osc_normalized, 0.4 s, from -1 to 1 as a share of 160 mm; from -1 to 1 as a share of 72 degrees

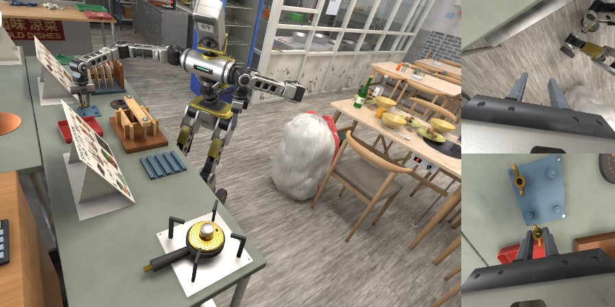R 467 -494 878, 1 0 -100, -86 52 -1, 20. L 341 310 1032, 1 0 -100, -94 -34 -1, 42. Base. Camera 1343 666 1603, -77 -26 -58, -42 89 16

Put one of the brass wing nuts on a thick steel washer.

[0.025, 0.600, 0.251, 0.000, 0.000, 0.000, 1.00, 0.000, 0.000, 0.000, 0.000, 0.000, 0.000, 0.23, 0.000, 0.000, 0.000]
